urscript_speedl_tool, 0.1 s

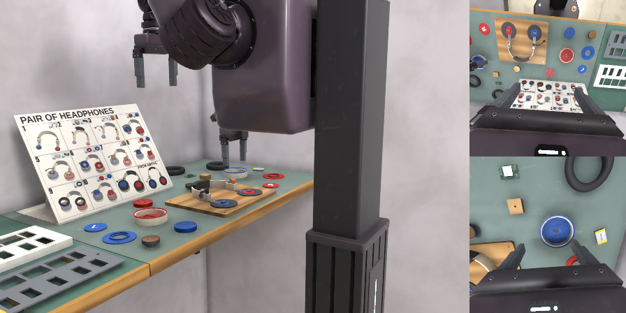R -4 311 1500, 1 100 -1, 56 0 83, 94. L -204 33 1181, 0 100 0, -56 0 -83, 110. Base. Camera 375, 0 20 98, 100 1 0

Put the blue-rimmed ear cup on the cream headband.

speedl(in_tool([0.035, 0.059, 0.041, 0.00, 0.00, 0.00]), a=5) # right
rq_move(22) # right
speedl(in_tool([0.000, 0.000, 0.000, 0.00, 0.00, 0.00]), a=5) # left
rq_move(0) # left
set_base([0.000, 0.000, 0.00])
